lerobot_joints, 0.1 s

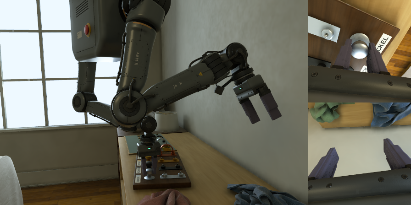R joints -24 5 30 139 -1 -98 1, 284 -480 327, 21 -39 -90, 42 86 -28, 94. L joints -11 6 -68 91 42 -79 95, 152 -41 57, 0 0 -100, -93 37 0, 33. Torso joints 605. Base. Camera -396 -874 448, 57 81 -9, 82 -58 -3
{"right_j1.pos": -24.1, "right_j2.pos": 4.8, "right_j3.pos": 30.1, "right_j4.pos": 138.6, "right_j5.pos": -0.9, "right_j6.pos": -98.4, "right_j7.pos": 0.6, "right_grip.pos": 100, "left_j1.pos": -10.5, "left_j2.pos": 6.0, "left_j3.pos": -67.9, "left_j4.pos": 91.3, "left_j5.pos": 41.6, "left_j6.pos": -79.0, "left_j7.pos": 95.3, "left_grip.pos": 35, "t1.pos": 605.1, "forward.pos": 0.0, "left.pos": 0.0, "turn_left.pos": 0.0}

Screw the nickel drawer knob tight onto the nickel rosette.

{"right_j1.pos": -24.1, "right_j2.pos": 4.8, "right_j3.pos": 30.0, "right_j4.pos": 138.6, "right_j5.pos": -0.9, "right_j6.pos": -98.4, "right_j7.pos": 0.7, "right_grip.pos": 100, "left_j1.pos": -9.9, "left_j2.pos": 6.7, "left_j3.pos": -68.2, "left_j4.pos": 91.7, "left_j5.pos": 39.1, "left_j6.pos": -79.3, "left_j7.pos": 92.4, "left_grip.pos": 0, "t1.pos": 605.1, "forward.pos": 0.0, "left.pos": 0.1, "turn_left.pos": 0.0}
